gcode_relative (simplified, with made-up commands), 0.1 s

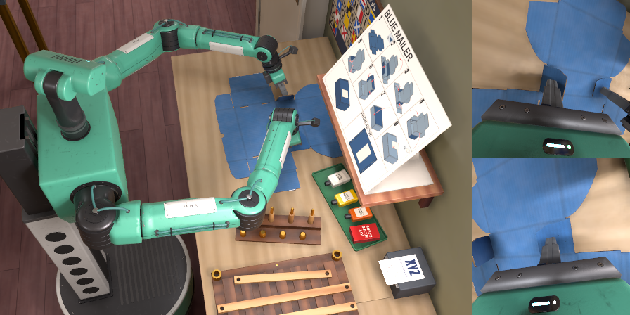R 745 80 883, 34 24 -91, -4 -96 -27, 0. L 754 270 919, 32 -22 -92, -2 -97 23, 0. Base. Camera 291 -954 2373, 12 55 -82, 97 -23 -1

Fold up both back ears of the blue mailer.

T2 G91 G1 X-0.4 Y-8.1 Z-11.3
